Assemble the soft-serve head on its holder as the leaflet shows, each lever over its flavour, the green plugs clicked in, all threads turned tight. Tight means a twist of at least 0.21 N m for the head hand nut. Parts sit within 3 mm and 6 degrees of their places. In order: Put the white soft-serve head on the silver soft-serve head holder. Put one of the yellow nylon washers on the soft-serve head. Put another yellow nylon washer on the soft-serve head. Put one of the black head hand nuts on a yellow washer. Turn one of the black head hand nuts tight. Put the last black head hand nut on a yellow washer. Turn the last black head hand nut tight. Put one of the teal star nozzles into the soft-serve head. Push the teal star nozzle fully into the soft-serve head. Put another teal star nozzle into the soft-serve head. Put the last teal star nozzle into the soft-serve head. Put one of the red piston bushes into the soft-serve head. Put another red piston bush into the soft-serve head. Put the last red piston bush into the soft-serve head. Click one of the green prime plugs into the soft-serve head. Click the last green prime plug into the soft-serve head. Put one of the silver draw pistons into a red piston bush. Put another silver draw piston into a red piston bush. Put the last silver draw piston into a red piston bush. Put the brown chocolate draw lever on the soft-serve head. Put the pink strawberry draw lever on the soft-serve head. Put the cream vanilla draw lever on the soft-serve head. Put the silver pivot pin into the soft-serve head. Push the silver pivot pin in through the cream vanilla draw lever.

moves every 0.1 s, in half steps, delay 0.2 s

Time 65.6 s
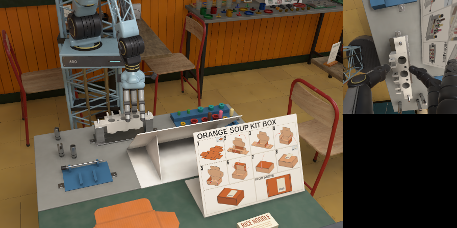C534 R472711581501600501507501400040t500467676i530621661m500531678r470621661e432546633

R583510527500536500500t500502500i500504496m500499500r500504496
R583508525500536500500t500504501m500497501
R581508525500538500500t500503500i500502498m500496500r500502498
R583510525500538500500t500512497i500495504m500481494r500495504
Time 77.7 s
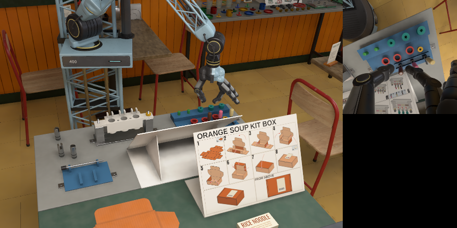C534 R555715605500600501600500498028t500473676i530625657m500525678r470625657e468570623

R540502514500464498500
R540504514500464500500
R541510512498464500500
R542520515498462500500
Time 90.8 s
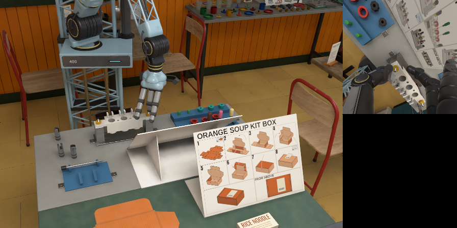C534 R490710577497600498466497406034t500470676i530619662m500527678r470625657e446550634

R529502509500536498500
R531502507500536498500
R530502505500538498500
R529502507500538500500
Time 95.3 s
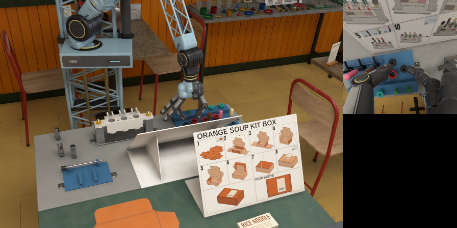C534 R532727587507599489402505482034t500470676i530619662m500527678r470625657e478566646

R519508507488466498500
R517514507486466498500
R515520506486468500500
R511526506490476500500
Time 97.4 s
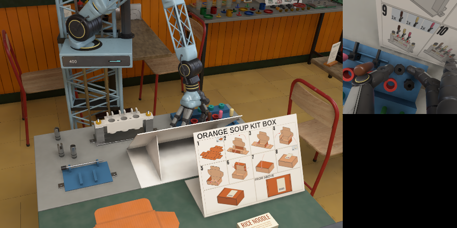C534 R539742588515597479418500442032t500473675i530619662m500527678r470625657e485575643

hold
Rt500504500m500495500
Rt500505500m500494500
Rt500505500m500494500
Rt500502499i500505495m500496498r500499501
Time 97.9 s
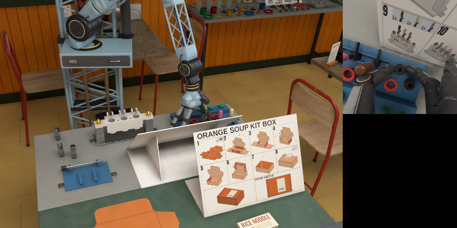C534 R539741588515597479418500442026t500475676i530619662m500524678r470625657e485574643

Rt500506498i500503498m500490497r500496503
Rt500509496i500498501m500485494r500492507
Rt500509497i500494504r500492506
R496494499t500510497i500492506r500492506
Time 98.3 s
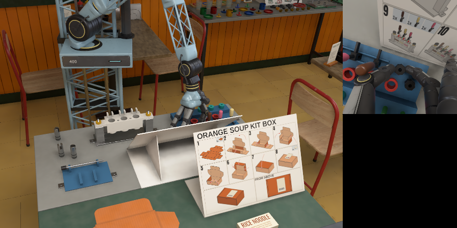C534 R539742588515597479418500442023t500476676i530619662m500522678r470621660e485575643

R494470499i500492505r500492506
R481442495501492504500t500508498i500492505m500488496r500492505
R455426489505480509500t500505499i500492505m500493498r500492505e432444483
R432426481508472513500i500492505r500492505e416442465
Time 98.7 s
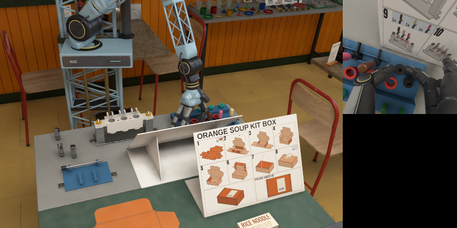C534 R537735588515597480420499440023t500476676i530609669m500522678r470611668e481570644

R422432478508468513500t500506498i500492505m500492497r500492505
R420438480510466514500t500507498i500494503m500490497r500492504
R418442479512464514500t500508497i500496502m500488496
R417448477510464512500t500509497i500497501m500487496r500496502
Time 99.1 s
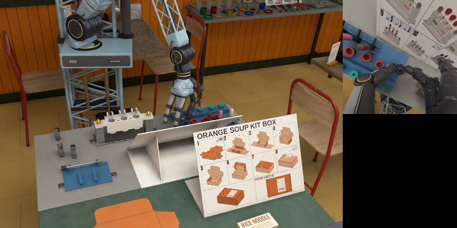C534 R522721584509599487435496424023t500476676i530600674m500522678r470601674e463559637

R415454477511464508500t500510497i500497501m500485495r500496502
R414462479511462506500i500497501
R415470477510462504500i500498501
R412478478508462501500
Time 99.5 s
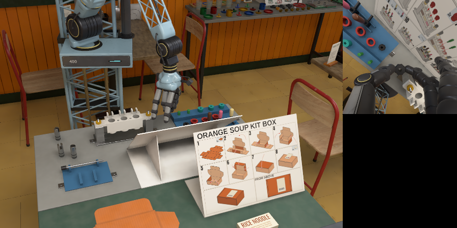C534 R504711579505600496459499409023t500476676i530596676m500522678r470596676e445552631

R412482478508464499500
R412486478506464499500
R414490479507464497500
R418494479505464495500
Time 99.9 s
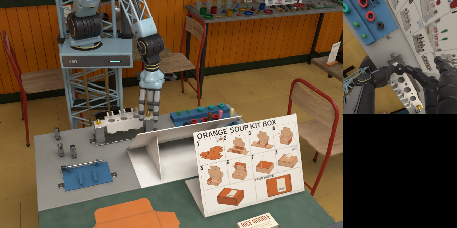C534 R485707574506600503486503401023t500476676i530595676m500522678r470595676e430548627

R416498479505466493500
R416500479503466492500
R418502479503466492500
R418504479503466492500
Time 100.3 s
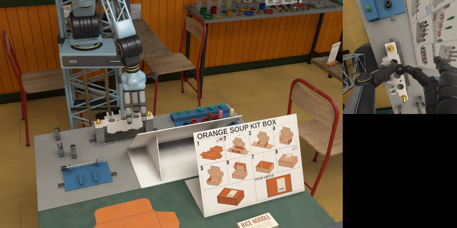C534 R467706570509599507513506401023t500476676i530595676m500522678r470595676e416547623

R416504479502466490500
R416502479502464490500
R414502479502464490500
R415504477502464490500
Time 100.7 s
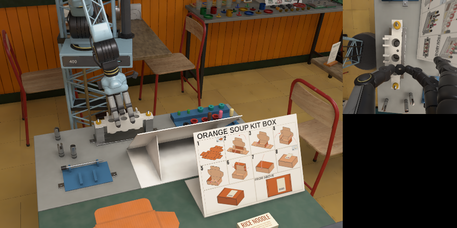C534 R449707566514598512539506408023t500476676i530595676m500522678r470595676e403547619

R414506479500466488500
R422506480500468488500
R444514485499478492500
R471522493501488496500
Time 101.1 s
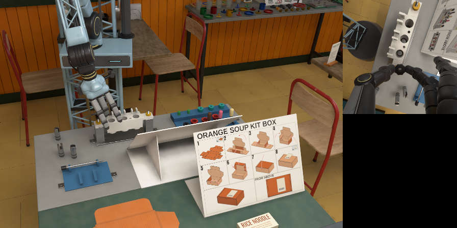C534 R431708561519597516561501421023t500476676i530595676m500522678r470595676e389549616

R490520498500494500500
R498510500t500508497m500488496r500499500
Rt500505499m500492498
R500500500t500504499i500503499m500494498r500503498
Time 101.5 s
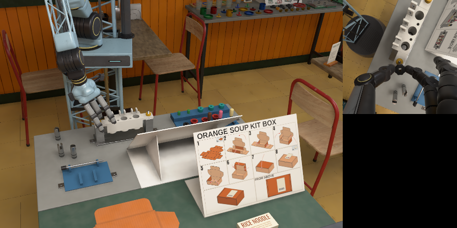C534 R427711560519597518566500425023t500476676i530595676m500522678r470595676e385552612

Ri500505498r500506497
Ri500505497r500506497
R500500500i500504498r500505498
hold
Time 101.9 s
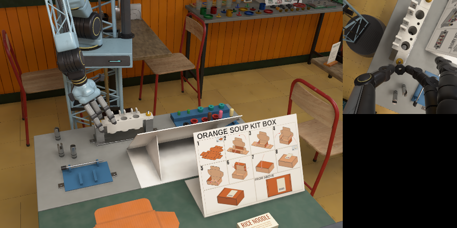C534 R427711560519597517566500425024t500476676i530599675m500523678r470599674e385552613

hold
hold
R503500505
R507500507
R507500509498500500500
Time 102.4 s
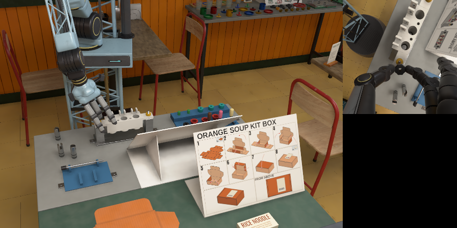C534 R427712560519597517566500425024t500476676i530602673m500523678r470602673e386552613

R506500511i500501499r500501499
R506500511
R507502507
R504506503
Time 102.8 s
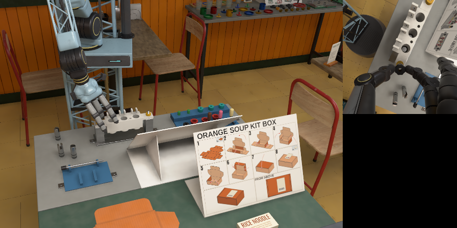C534 R429712562519597517566500425024t500476676i530602673m500523678r470602672e386551614

R500510502
R500512500
R500512500
R500510500
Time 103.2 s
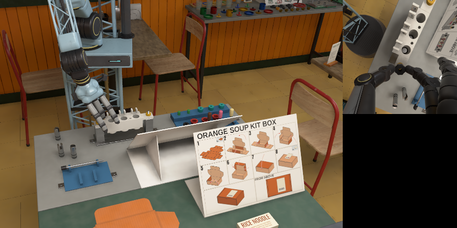C534 R430714563519597517566500425024t500476676i530603672m500523678r470603672e386552612

R500510500
R500510500
R500508500
R500498500t500505498i500499501m500492498r500499501
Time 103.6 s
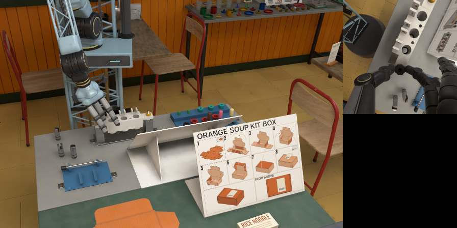C534 R430716563519597517566500425023t500476676i530603672m500523678r470603672e386553610

R500498500t500506498i500496502m500491498r500496502
Ri500494503r500494503
Rr500494503
Ri500496502r500496502
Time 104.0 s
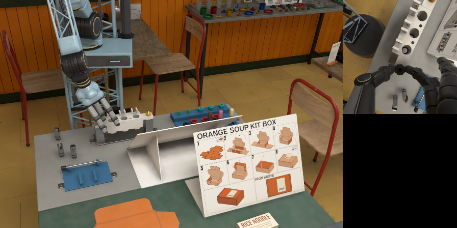C534 R430716563519597517566500425023t500476676i530599674m500523678r470600674e386553611

hold
Rt500504498m500494498
Rt500501500i500501500m500498500r500501500
Rt500499500m500501500
Ri500501499
Rt500499500m500501500
Rt500499500m500501500
Rt500496500m500504500
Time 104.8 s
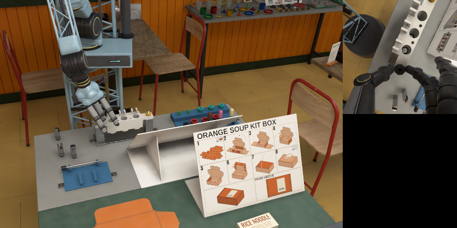C534 R430716563519597517566500425027t500474676i530597675m500524678r470597675e386553611

Rt500494500i500511495m500505500r500510494
Rt500495500i500519489r500516490
Ri500519488r500521486
R500500500498500502500t500499500i500514490r500517488
R500502500495500507500i500510492r500512491
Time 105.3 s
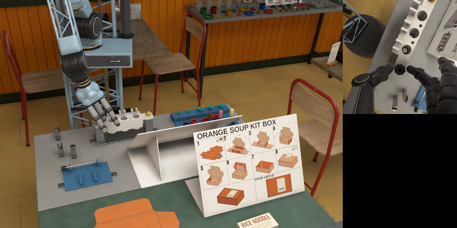C534 R430716563519597517566500425036t500469676i530610668m500529678r470608669e386553611

R500502502490500513500i500507494
R501502504483500520500r500504497e551480526
R502500502480500523500e558480529
R504500503482500522500i500501499
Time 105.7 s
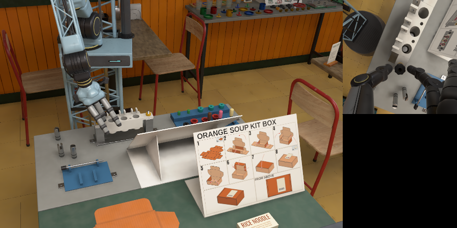C534 R429716563513598511566500425037t500469676i530623659m500529678r470623658e393550614

R504500501488500514500
R502500500493500507500
hold
hold
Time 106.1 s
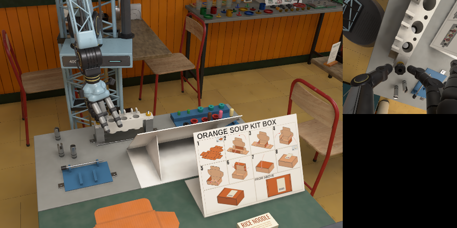C534 R430716563501600500566500425037t500469676i530624657m500529678r470625657e402548618

Rt500503500m500497500
Rt500506500m500494500
hold
Rt500506500m500494500
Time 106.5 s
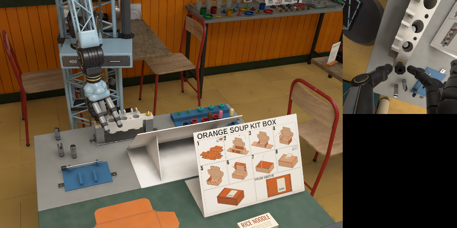C534 R430716563500600500566500425035t500470676i530624657m500528678r470625657e402548618

Rt500506500m500494500
Rt500506500m500499500
Rt500503499i500499501m500494498r500499501
Rt500506497i500494505m500488495r500496503
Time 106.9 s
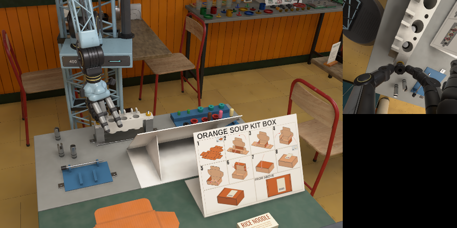C534 R430716563500600500566500425025t500476677i530624657m500524679r470625657e403548618

Rt500509496i500493506m500483493r500492507
Ri500492506m500484494r500493506
Rt500510497i500492506m500484495r500492506
Ri500492506r500492506
Ri500492505r500492506
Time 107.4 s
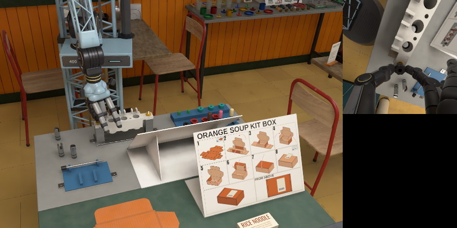C534 R430716563500600500566500425023t500476676i530616663m500522678r470618663e403548618

Ri500492505r500492505
Ri500492505r500494504
R500498500500502500500t500512496i500492505m500481493r500498501
R500498500500512500500t500515495i500492504m500476491r500497502
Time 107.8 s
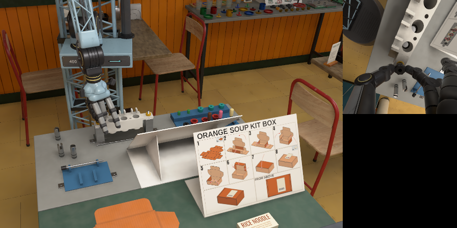C534 R430716563500600500566500425023t500476676i530607670m500522678r470607670e403548618

R500500500500528500500t500515494i500494503m500476490
R498500500500554500500i500495502m500476490
R498498500500578500500t500516494i500496502
R500498500502594500500
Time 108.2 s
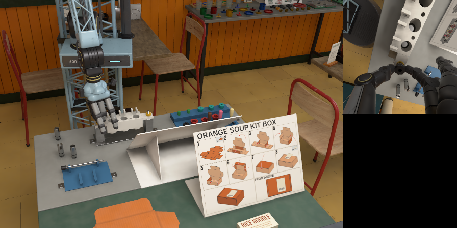C534 R430717563500600500554499416022t500477676i530598675m500522678r470604672e405548618

R500500500502602500500
R500500500500604500500
R500498500500604500500
R500498500500602500500
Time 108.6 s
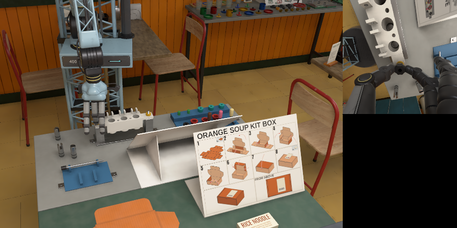C534 R430717563500600500485500401022t500477676i530595676m500522678r470604673e413547621

R500500498500602500500
R498500498500604500500
R498500498502604500500
R498500498502604500500
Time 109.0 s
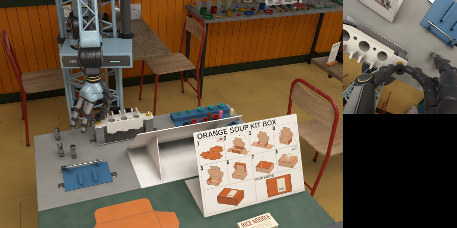C534 R430717563500600500420500440022t500477676i530595676m500522678r470604673e421548623

R498500498500604502500
R498500500500602502500
R498500498500600500500
R498500498500596500500
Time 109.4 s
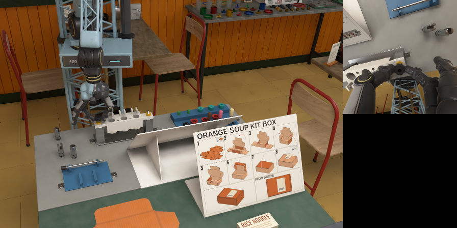C534 R430717563500600500401500514022t500476676i530595676m500521678r470604673e431549625

R498500500500584500500
R498500500500560500500
R496500499500536500500
hold
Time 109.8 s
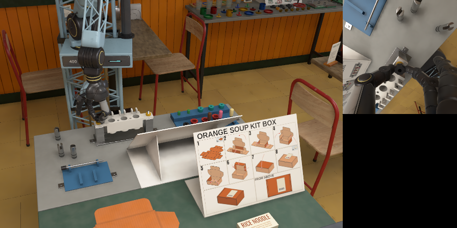C534 R430716563500600500431501573022t500476676i530595676m500521678r470604673e438550627

hold
R498500500500500500500
hold
hold
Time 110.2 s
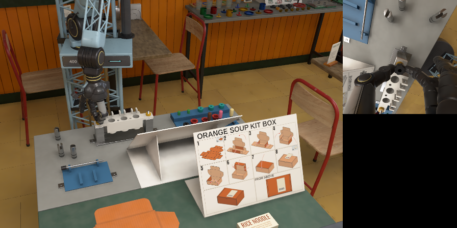C534 R430716563500600500440501580022t500476676i530595676m500521678r470604673e439551627

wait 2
Rt500509497m500487496
Rt500501500m500499500
R496500499500494500500t500499500m500501500
R496500499500482502500
R498500500500462502500t500499500
R500500500500436500500m500501500
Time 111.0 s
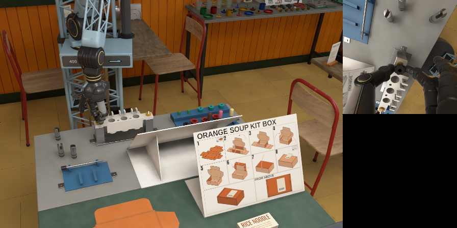C534 R430716563500600499438501579025t500475676i530595676m500523678r470604673e438551627

R498500500500418500500t500496500m500504500
R498500500500406500500t500494499i500515492m500506499r500510493
R500500502500400500500t500494499i500517491m500505500r500515489
R500500502500398500500i500520487m500503500r500515489
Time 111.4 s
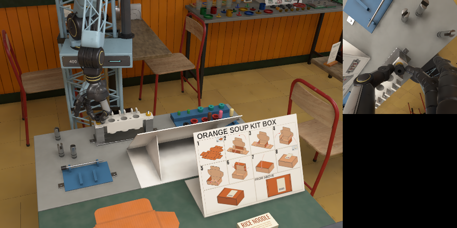C534 R429716562500600499408500539030t500472676i530595676m500526678r470604673e432549625

R500498502500398500500t500499500i500515489r500512491
R500498500500398500500i500513490r500508494
R500498500500398500500t500501500
R500500500500398500500i500505496r500502498
